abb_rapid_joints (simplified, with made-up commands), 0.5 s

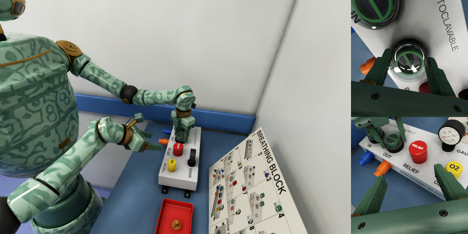R joints 61 23 -75 109 44 -63 -121, 503 60 1022, 57 60 -56, 72 -70 -1, 75. L joints 58 8 -23 60 153 137 -164, 590 210 951, 0 -1 -100, 79 -62 0, 53. Torso joints 384. Camera 665 -446 1474, -14 83 -53, 98 19 5
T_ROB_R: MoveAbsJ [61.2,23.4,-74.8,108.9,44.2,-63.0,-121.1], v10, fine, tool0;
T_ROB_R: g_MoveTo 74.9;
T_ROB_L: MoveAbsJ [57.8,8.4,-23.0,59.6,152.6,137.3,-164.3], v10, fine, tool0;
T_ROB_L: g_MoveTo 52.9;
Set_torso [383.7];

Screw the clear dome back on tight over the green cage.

T_ROB_L: MoveAbsJ [58.0,8.6,-23.3,59.5,153.1,137.1,-165.9], v10, fine, tool0;
T_ROB_L: g_MoveTo 69.3;
